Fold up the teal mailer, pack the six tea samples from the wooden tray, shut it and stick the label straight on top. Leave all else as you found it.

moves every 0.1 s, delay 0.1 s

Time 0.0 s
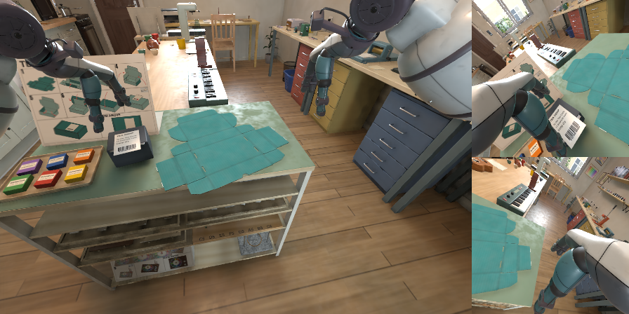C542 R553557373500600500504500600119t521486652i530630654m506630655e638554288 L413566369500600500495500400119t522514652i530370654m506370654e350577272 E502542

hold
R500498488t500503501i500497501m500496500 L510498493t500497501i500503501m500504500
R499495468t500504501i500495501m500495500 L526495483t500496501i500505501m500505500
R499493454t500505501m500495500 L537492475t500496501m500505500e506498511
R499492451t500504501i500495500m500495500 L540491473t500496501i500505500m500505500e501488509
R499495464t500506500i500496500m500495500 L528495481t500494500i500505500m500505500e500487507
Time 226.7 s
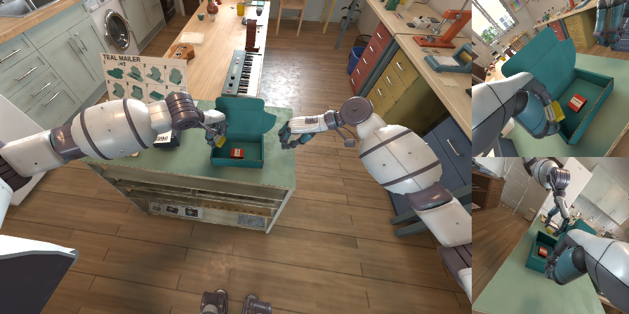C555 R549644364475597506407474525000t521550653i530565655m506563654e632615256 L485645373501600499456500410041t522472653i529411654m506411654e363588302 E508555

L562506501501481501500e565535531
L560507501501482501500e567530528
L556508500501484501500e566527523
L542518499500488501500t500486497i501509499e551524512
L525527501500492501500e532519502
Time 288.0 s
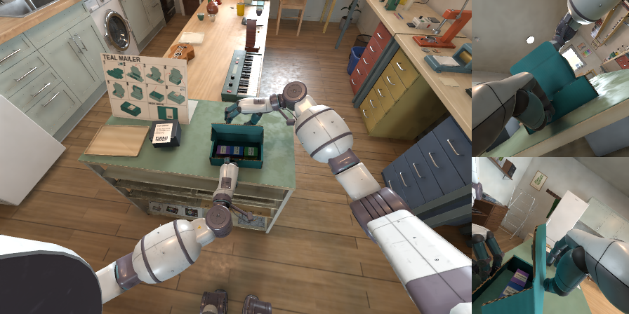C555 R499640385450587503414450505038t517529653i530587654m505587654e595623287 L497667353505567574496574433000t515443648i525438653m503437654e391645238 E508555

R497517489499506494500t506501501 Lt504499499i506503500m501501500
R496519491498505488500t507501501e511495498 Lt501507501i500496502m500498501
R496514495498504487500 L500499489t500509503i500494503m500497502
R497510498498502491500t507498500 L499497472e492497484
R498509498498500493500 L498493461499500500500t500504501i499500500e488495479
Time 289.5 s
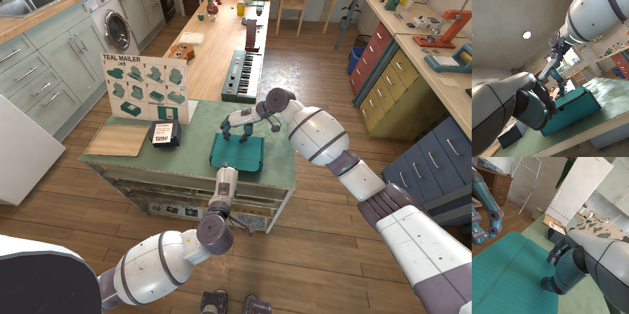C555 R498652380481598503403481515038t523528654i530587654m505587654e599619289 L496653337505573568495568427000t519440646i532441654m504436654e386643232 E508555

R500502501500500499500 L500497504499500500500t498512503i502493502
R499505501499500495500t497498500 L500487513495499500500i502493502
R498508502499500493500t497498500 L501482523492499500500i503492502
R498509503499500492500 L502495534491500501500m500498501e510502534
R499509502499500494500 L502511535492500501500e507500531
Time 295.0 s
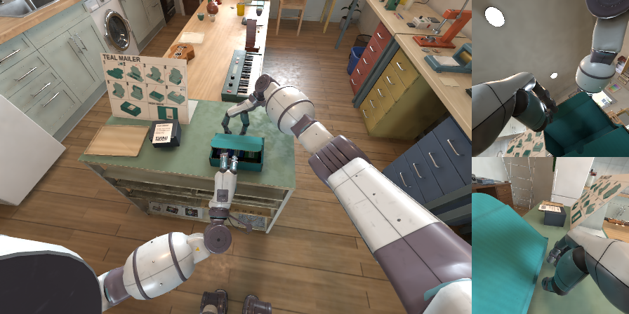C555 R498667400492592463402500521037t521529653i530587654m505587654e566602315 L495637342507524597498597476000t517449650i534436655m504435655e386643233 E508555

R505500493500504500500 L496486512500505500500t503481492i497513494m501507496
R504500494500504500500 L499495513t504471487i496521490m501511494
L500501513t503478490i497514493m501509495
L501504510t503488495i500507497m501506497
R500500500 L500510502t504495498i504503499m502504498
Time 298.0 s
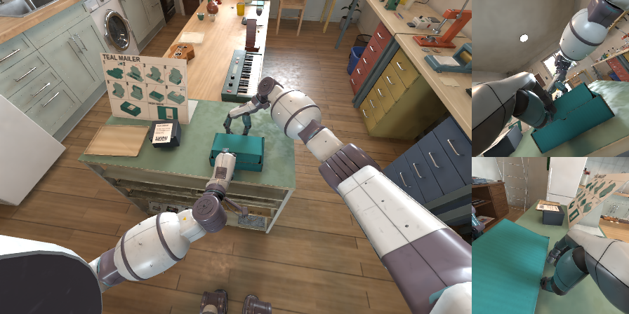C555 R500666397490593464404500527038t524528653i530586655m505587654e574606311 L495649350509573568490569428000t518447652i531436655m505435655e384642240 E508555

Rt499501500 L503476522486499502500t502502500e512500542
L504487533484499502500e516499549
Rt498500500 L504501527488500501500
Rt498500500 L502512513493501501500i499500500
Rt498500500 L500518503
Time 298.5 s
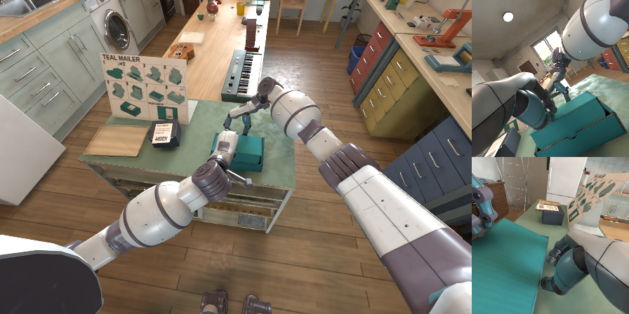C555 R500667397490592463404500527037t523529653i530586654m505587654e573606310 L497643360507586551489551415000t519448651i531436654m505435654e389641258 E508555

L499519500t502499500i499501499m500502499
L499521500t503487495i499510496m501506497
L500520501t503486495m501507497
L500519501t502494498i500505498m501504498e500501495
L500515501t502503501i500499500m500501500e499501497
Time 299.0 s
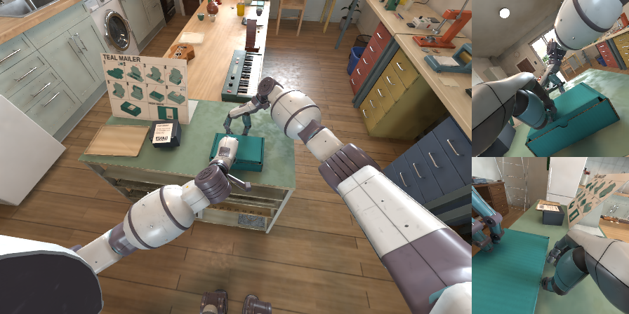C555 R500667397490593464404500527037t522529653i530586654m505587654e574606311 L497653361506587550488550414000t519446650i531437654m506437654e389642256 E508555

L500507500t501503501e500500498
Lt501502500e501500499
Lt502489495i500510496m500505497
Lt504477489i499518492m501509495
Lt504477489m501510495
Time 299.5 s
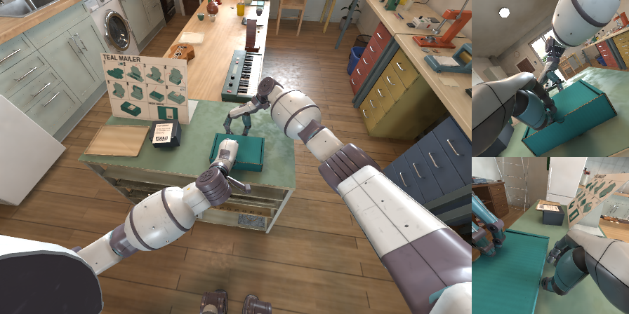C555 R500667397490593464404500527037t522529653i530586654m505587654e574606311 L497656361506587550488550414000t519446650i532437654m505437654e389642255 E508555

Lt503482492i497511495m501508496
Lt501493497i496500500m500505498
L500500500t500501500i497496502m500503499
R500500501 L500499500t500507502i498494503m500501500
Lt500510503i500494503m500499501
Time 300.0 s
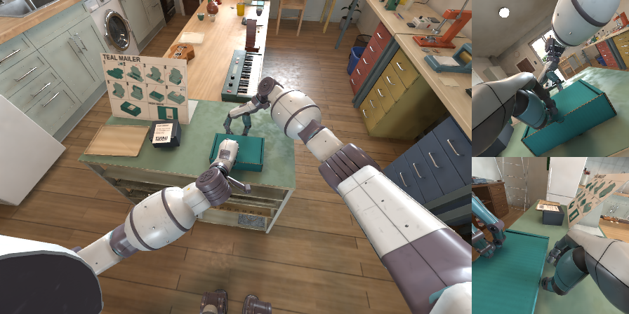C555 R500667397490593464404500527037t522529653i530586654m505587654e574606311 L497656361507587550488550414000t519442648i533440653m505436654e389642255 E508555

L500499501
Lt500508502
Lt499503500i499501499
R500500500t500501500 Lt501491497i499509496m500504498
R502493507 L499491499t501494498i499505497m500501498
R505483515501500500500t500510498i500495499m501497499 L498476499t501507502i500492501m500491500
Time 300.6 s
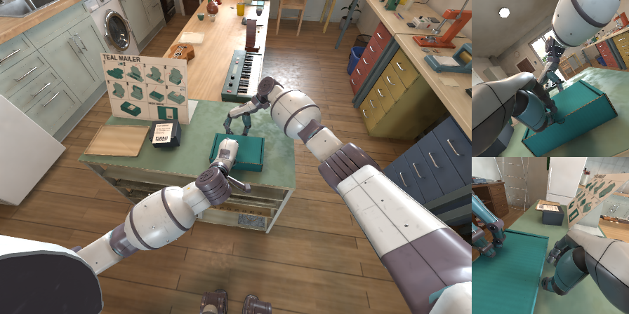C555 R500667397490593464404500527037t522529653i530586654m505587654e573606311 L497656361507587550488550414000t519448649i533437654m505436655e389642255 E508555

R511471515505498499500t500502500i500499500m500498500 L489471496502499500500t500521503i500481502m499484501e490493503
R519465506509497498500t500504499i500498500 L476477490504498500500t500523503i499479501m500485500e478489491
R526460498512496497500t501513497i500492498m500496499 L462487485507496500500m501487500e466485475
R530459492512496497500t500498500i500500501m500499500 L453494483510496500500t501506501i498493500m501493500e459479464
R532469483511496498500i500502501m500500501 L447500488511496500500e457475461
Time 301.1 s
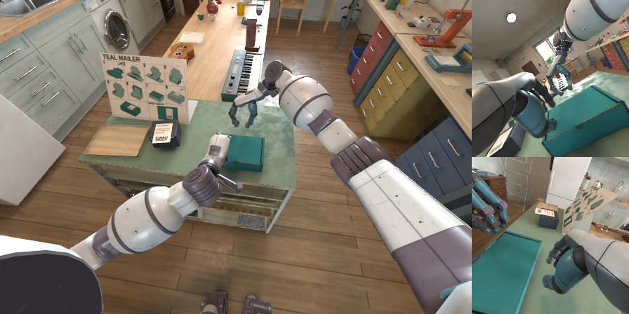C555 R508651402494597475403500523026t522537652i530582654m506584654e583601311 L487644357505583555491555417029t519468652i532417655m505420654e380637251 E508555

R535483472510496499500t499491502i500504501 L444505496510496500500i499500500e460472465
R537494464508496499500i500501500 L444507504510495500500e465473470
R538496461507496499500 L446507509511495500500t501499500e472474475
R535499463506497499500 L446509511511495501500i499501499e477477477
R529499468505497499500 L445509511511495501500e481480479
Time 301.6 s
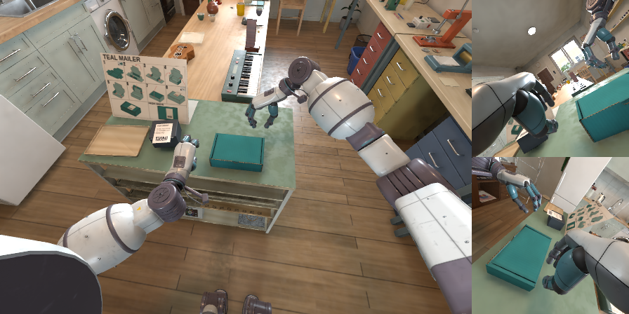C555 R527642388499600494401500516031t521532653i530584654m506584655e609604295 L457645357501571570498570429033t520469653i531416655m506416655e359623234 E508555

R518501479503498499500 L445510511510495500500e485483481
R507502492 L445510512510495500500e488486484
L450508512509495501500e491489488
R499502501 L458508510508496501500e494492492
L473504507506497500500
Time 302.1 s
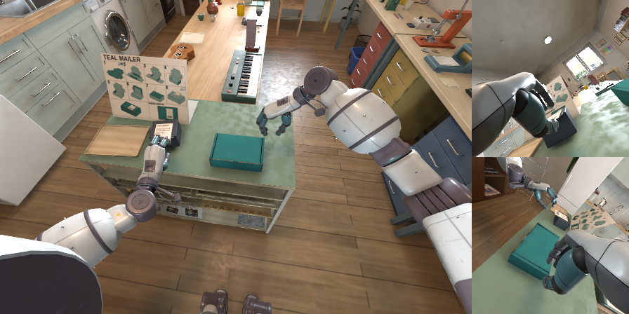C555 R536641379500600500401500513031t521532653i530584655m506584655e620606285 L428649364495557582503582443032t521468653i530417654m506416655e351613226 E508555

L489502502
hold
hold
hold
hold
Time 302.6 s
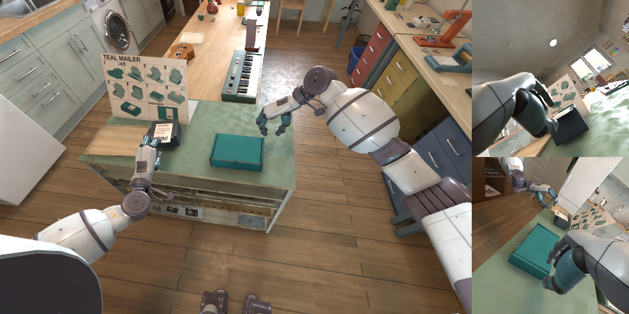C555 R536641379500600500401500513031t521532653i530584655m506584655e619606286 L421650366493553585504585447032t521468653i530417654m506416655e350612225 E508555

hold
L500501500
hold
hold
L499512508506500501500
L498523517511500501500
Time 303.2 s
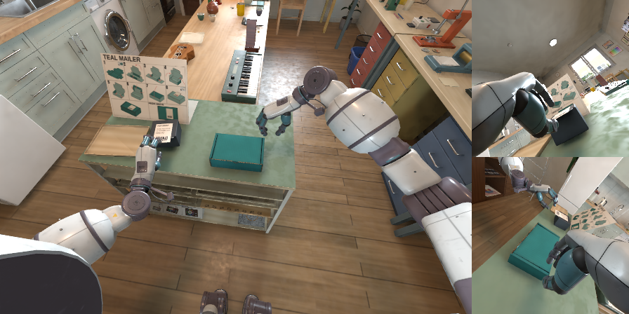C555 R536642379500600500401500513031t521532653i530584655m506584655e619606286 L421650366493553585505585447032t521468653i530417654m506416655e350612225 E508555

L498521523509500501500
L498509527
L498503525501500500500
L498502519
L499501510
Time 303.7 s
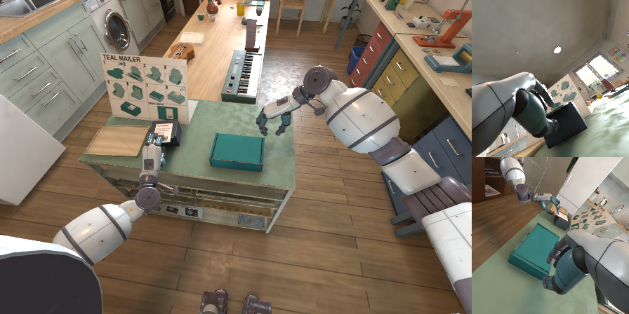C555 R536641379500600500401500513031t521532653i530584655m506584655e619606285 L420657378492542590503591458032t521468653i530417654m506416655e359623230 E508555

hold
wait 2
Lt501499500m500502499
Lt501496500i500504500m500506499
Lm500505500
Lt500496500m500504500
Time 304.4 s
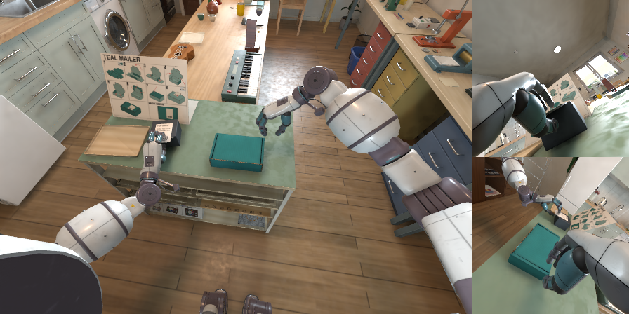C555 R536642379500600500401500513031t521532653i530584655m506584655e619606285 L420657381493542590503591458029t521467653i530417654m506418654e360624232 E508555

Lt500497500i500504500m500504500
Lt500497500m500505500
Lt500497500i500504500m500505500
Lt500497500i500504500m500505500
Lt500497500i500504500m501500500
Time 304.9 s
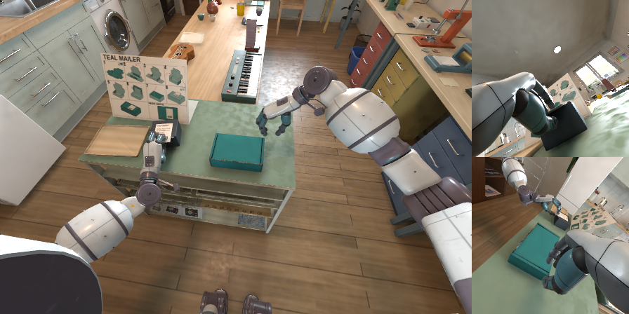C555 R536642379500600500401500513031t521532653i530584655m506584655e619606286 L420657381493542590503591458017t522462653i530423654m506425654e360624232 E508555

Lt500497500i500504500m500499500
Lt499496500i500502500
Li500499500
Lt500496500
Lt500496500
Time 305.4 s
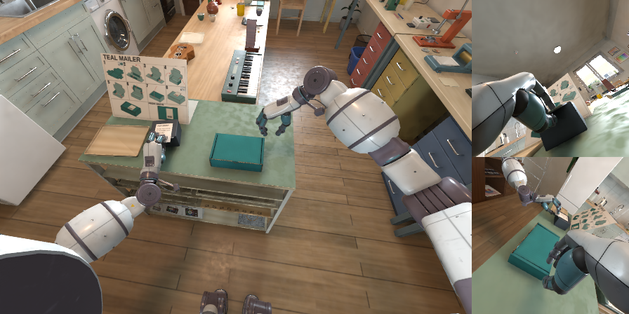C555 R536642379500600500401500513031t521532653i530584655m506584655e619606286 L420657381493542590503591458011t521457653i530426655m506425655e360624232 E508555

hold
Lt500497500
Lt500497500
Lt500497500
Lt500497500
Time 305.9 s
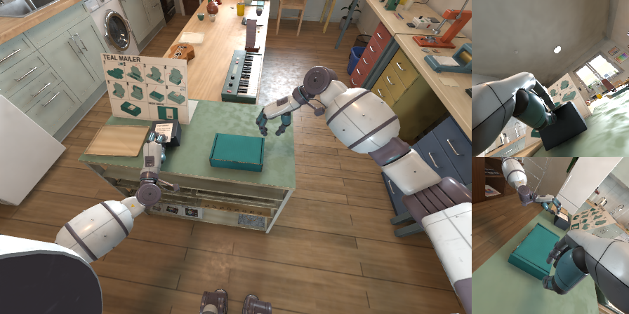C555 R536642379500600500401500513031t521532653i530584655m506584655e619606286 L420657381493542590503591458007t522452653i530425655m506425655e360624232 E508555

Lt500501500i500501500m500501500
Lt501494497i500506498m500504498
Lt502483493i500513495m501507497
Lt503472487i499520492m501511495
L500501500t503473487i499520492
